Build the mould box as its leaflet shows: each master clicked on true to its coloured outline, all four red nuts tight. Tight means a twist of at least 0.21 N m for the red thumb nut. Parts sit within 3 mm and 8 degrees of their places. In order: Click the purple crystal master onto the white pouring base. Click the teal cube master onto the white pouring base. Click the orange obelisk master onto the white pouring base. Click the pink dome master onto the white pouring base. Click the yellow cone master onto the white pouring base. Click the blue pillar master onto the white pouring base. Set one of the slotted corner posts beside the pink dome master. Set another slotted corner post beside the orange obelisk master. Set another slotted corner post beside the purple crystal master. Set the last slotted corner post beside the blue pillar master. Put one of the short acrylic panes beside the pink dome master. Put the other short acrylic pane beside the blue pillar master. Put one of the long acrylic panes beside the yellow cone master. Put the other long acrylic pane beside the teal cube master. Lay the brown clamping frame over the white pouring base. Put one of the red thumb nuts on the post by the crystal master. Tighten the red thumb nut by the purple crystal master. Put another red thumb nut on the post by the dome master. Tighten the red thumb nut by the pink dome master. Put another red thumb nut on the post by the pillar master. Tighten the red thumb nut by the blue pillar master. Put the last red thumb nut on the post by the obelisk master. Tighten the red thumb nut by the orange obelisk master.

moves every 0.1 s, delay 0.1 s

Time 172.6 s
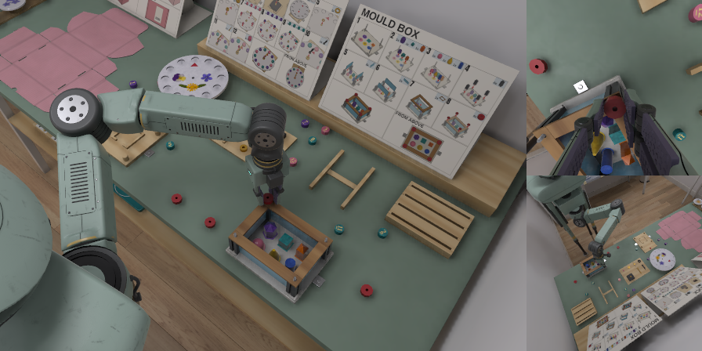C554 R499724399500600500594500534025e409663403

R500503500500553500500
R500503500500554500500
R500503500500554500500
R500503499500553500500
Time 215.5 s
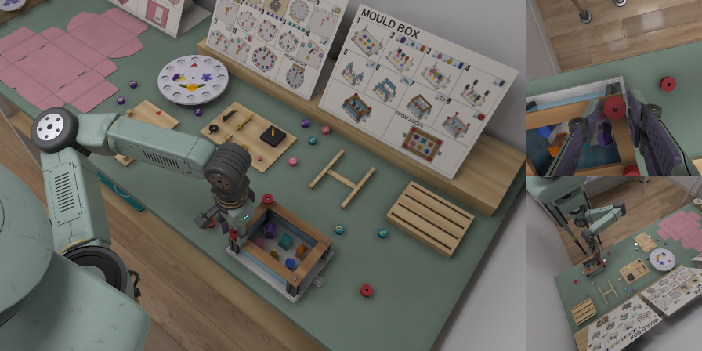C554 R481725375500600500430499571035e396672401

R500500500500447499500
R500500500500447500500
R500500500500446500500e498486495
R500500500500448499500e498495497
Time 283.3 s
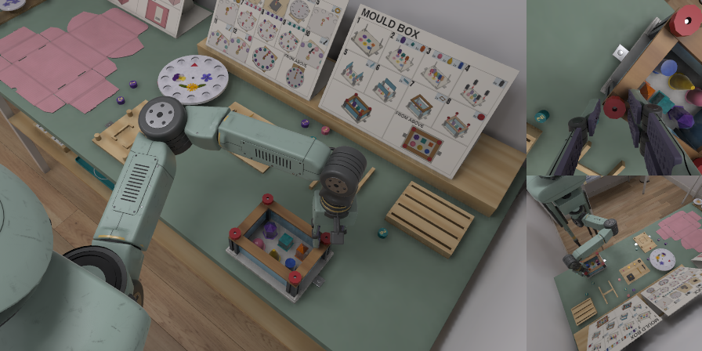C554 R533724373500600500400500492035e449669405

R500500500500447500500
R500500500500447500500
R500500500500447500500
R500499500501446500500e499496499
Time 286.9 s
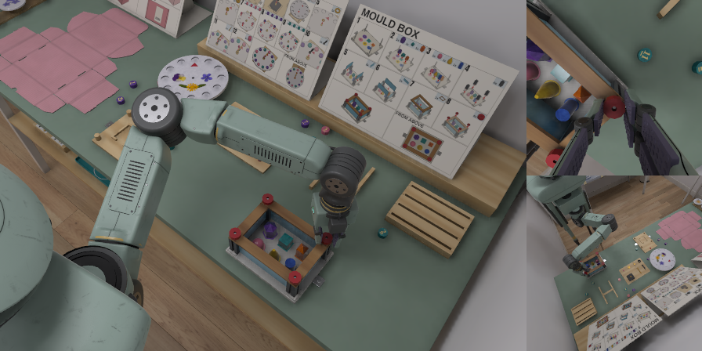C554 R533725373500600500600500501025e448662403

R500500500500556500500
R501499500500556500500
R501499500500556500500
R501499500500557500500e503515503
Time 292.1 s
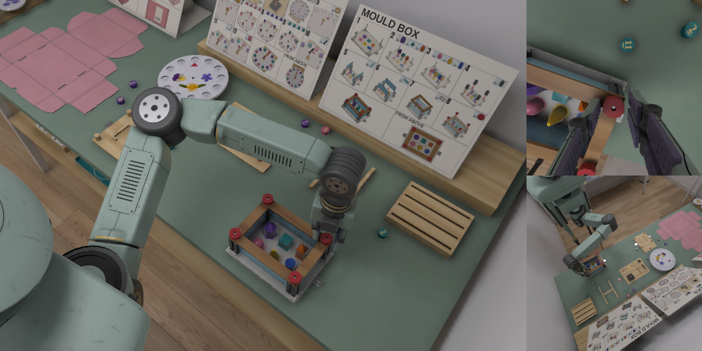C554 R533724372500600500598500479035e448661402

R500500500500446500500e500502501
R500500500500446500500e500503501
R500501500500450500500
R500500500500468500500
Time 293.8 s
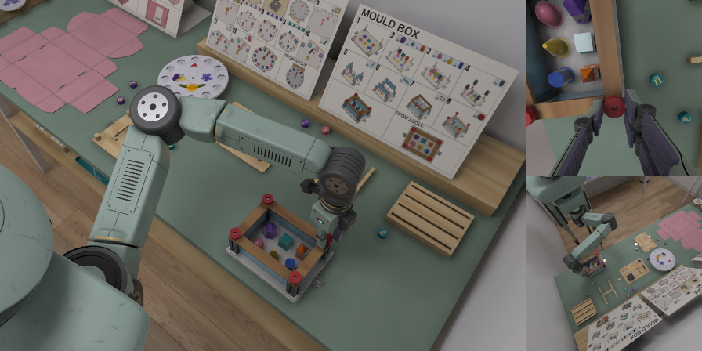C554 R533724372500600500571500570026e448659402

R500500500500545500500
R500500500500554500500
R500500500500554500500
R500500500500555500500
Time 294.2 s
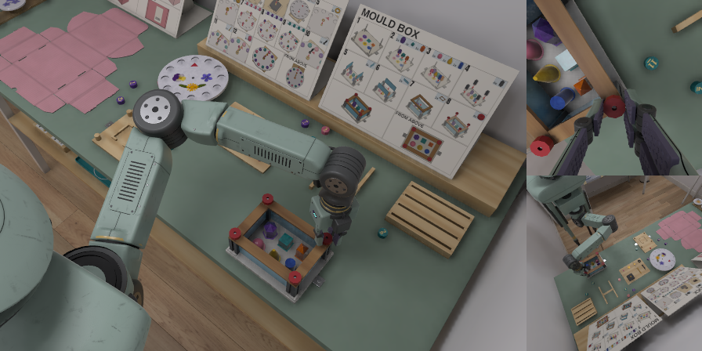C554 R533724372500600500597500525026e448664403

R500500500500555500500e503516504
R501500500500554500500
R501500500500554500500
R501500500500554500500
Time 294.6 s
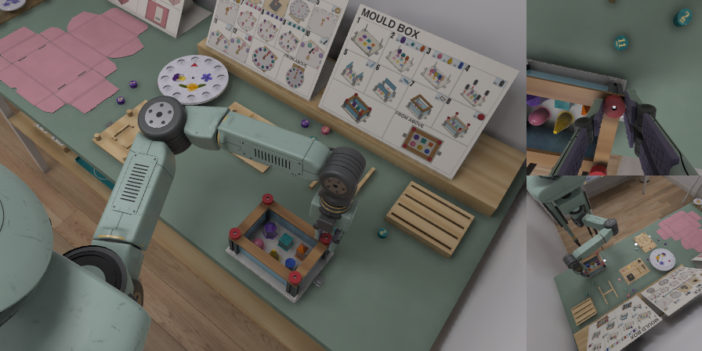C554 R533724372500600500585500447026e449670405

R501500500500555500500
R501500500500554500500
R501499500500555500500
R501499500500555500500e504513501
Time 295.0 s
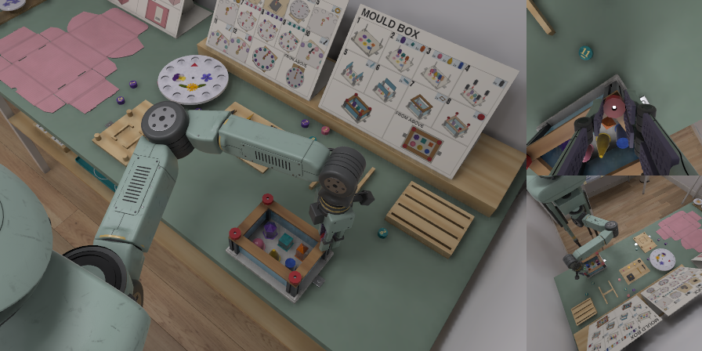C554 R533725373500600500521500402026e450674406

R501499500500555500500
R501499500500555500500e500500500
R501499500500555500500e499492499
R501499500500554500500
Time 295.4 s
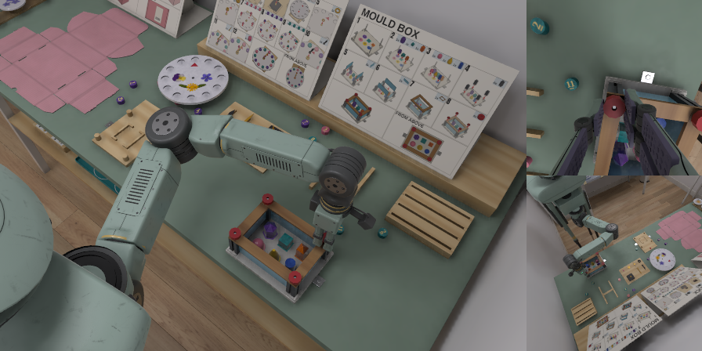C554 R533725373500600500444500417025e450678406

R501499500500554500500
R501499499500555500500
R501499499500554500500e500494499
R500499499500555500500
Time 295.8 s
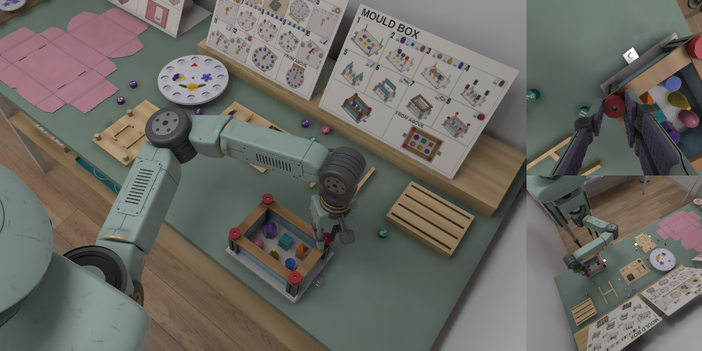C554 R533725373500600500401500483025e451679406

R500499500500554500500e500499500
R500499500500556500500
R501499500500554500500
R501499500500544500500e500494499
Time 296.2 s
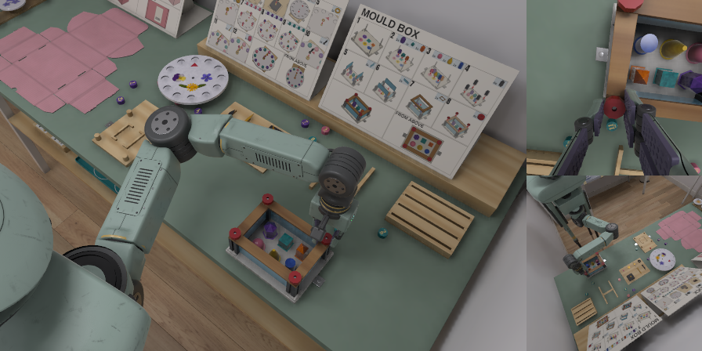C554 R533725373500600500420500560025e450678406

R501499500500534500500e499487498
R501499500500519500500
hold
hold
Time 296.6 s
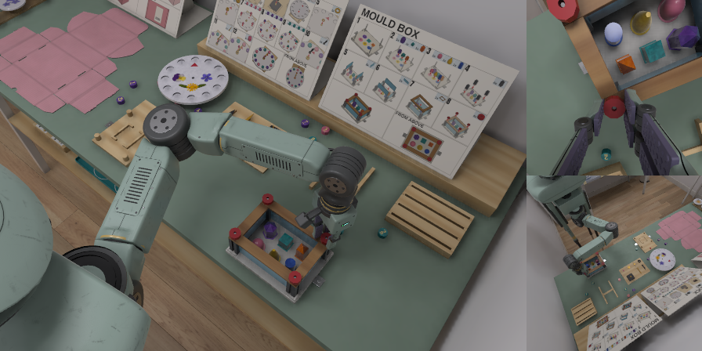C554 R533725373500600500455500589025e450676406

R500499500500503500514
hold
hold
hold
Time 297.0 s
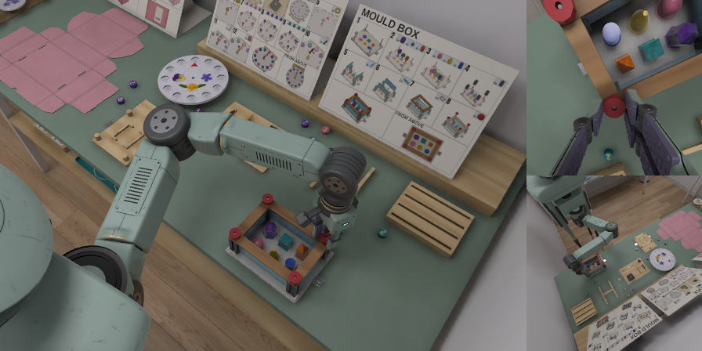C554 R533724373500600500457500590029e450676406

hold
hold
R500498500
R500486500
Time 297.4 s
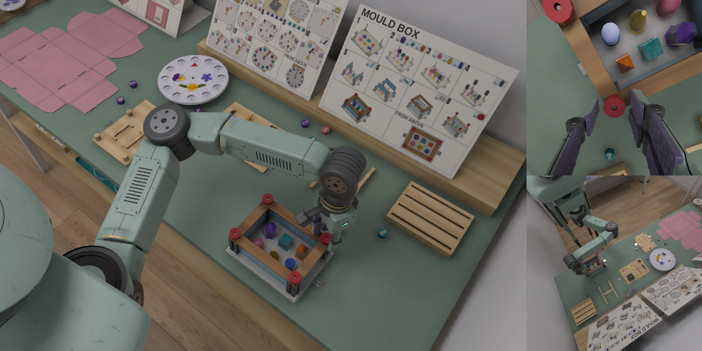C554 R533724373500600500458500591039e450676406

R500471499500500500521
R499458498
R497451497e497461490
R496449494e495457488
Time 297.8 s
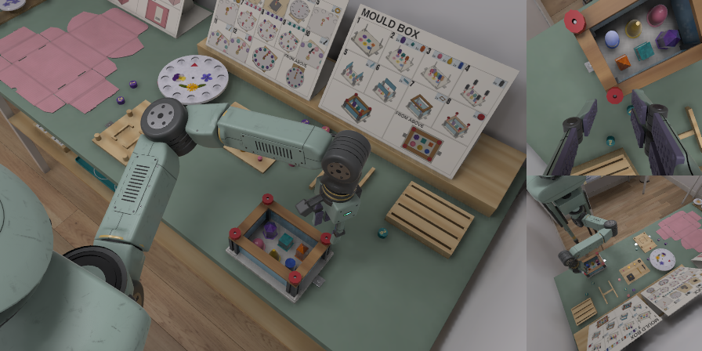C554 R533711372500600500458500591047e450670405

R494451492
R494464492
R495476494
R497488497
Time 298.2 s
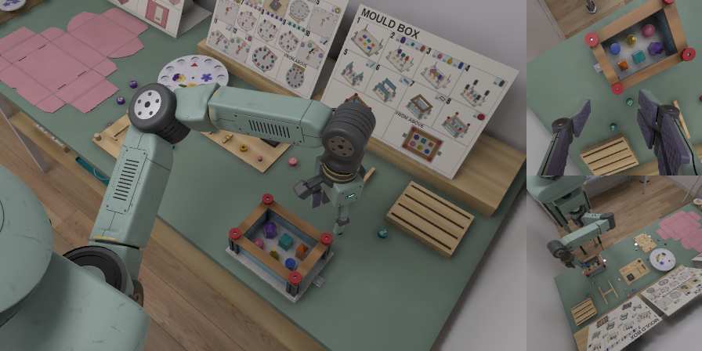C554 R530693369500600500458500591060e449656400

hold
hold
hold
hold
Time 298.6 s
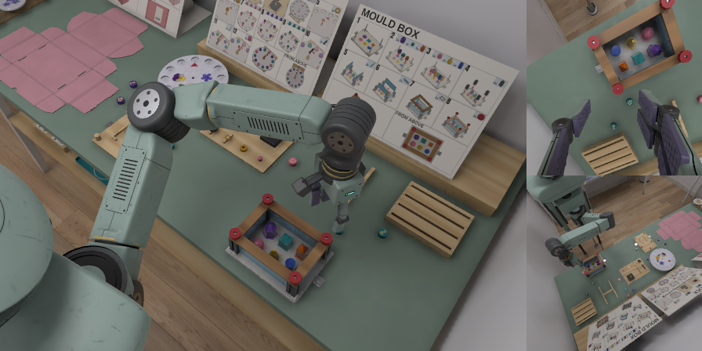C554 R530691369500600500458500591060e449655400

hold
hold
hold
hold
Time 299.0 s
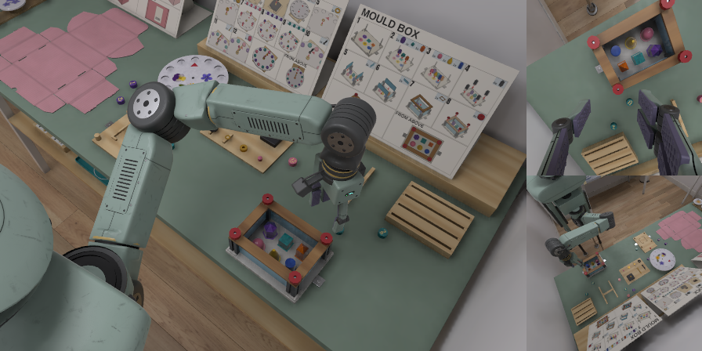C554 R530691369500600500458500591061e449655400

hold
hold
hold
hold
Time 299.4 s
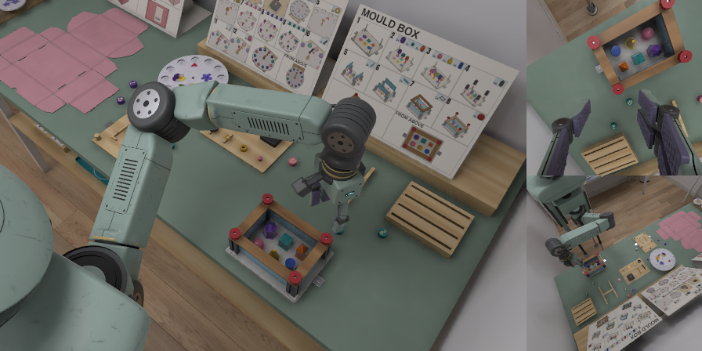C554 R530691369500600500458500591061e449655400

done
